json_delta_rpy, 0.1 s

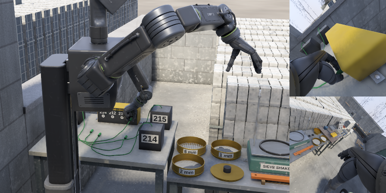R 561 -97 537, 0 0 -100, 100 0 0, 81, tips 13 -10 103, 18 89 104, 3 90 105, -11 90 102, -24 88 86. L 123 623 46, 1 7 -100, 99 -16 0, 15, tips 10 -25 104, 17 -53 106, 6 -53 105, -9 -36 48, -18 -35 43. Base. Camera 264 -1375 867, -3 95 -32, 100 3 1

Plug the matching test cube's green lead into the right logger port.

{"left": {"position": {"x": -0.6, "y": -3.1, "z": 0.4}, "rotation": {"roll": 3.0, "pitch": -0.2, "yaw": 0.0}, "grip": 0.24, "index": {"index_x": 1.0, "index_y": 0.0, "index_z": 0.0}, "middle": {"middle_x": -1.0, "middle_y": -0.1, "middle_z": 0.0}, "ring": {"ring_x": 0.0, "ring_y": -1.0, "ring_z": 2.2}, "little": {"little_x": 1.0, "little_y": 1.5, "little_z": 2.4}}}
